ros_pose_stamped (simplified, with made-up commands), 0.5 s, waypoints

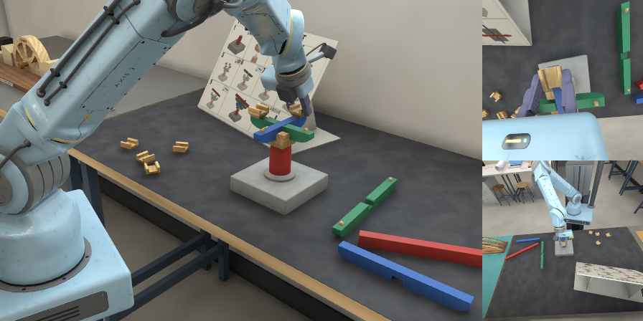R 611 11 993, 45 13 -88, 30 -96 1, 30. Base. Camera 14 -752 1352, 45 77 -45, 86 -50 0
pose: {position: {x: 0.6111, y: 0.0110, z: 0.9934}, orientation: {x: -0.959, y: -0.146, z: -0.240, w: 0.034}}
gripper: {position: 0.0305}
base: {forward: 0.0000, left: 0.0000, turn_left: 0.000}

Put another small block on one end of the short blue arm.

gripper: {position: 0.0416}
base: {forward: 0.0000, left: 0.0001, turn_left: 0.000}
